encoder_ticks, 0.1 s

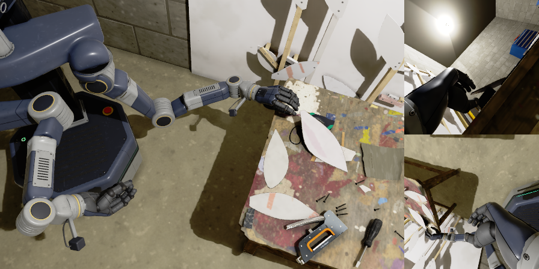R joints -61 97 87 72 -46 -111 72, 461 188 129, -29 96 -4, 9 -1 -100, 24, tips 15 27 125, 21 66 125, 4 67 125, -12 67 122, -28 69 109. L joints 73 40 9 59 101 -52 -114, 382 781 43, 72 63 -30, -43 7 -90, 22, tips 15 -28 124, 21 -65 125, 4 -66 125, -12 -66 122, -28 -68 109. Torso joints 22. Camera 820 247 928, -47 21 -86, 41 91 0
1349,3152,3041,2866,1524,781,2864,24,15,27,125,21,66,125,4,67,125,-12,67,122,-28,69,109,2883,2500,2155,2715,3193,1455,756,22,15,-28,124,21,-65,125,4,-66,125,-12,-66,122,-28,-68,109,22

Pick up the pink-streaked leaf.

1355,3151,3078,2860,1565,800,2920,24,15,27,124,21,66,125,4,67,125,-12,67,122,-28,69,109,2884,2500,2154,2716,3191,1456,759,22,15,-28,124,21,-65,125,4,-66,125,-12,-66,122,-28,-68,109,21
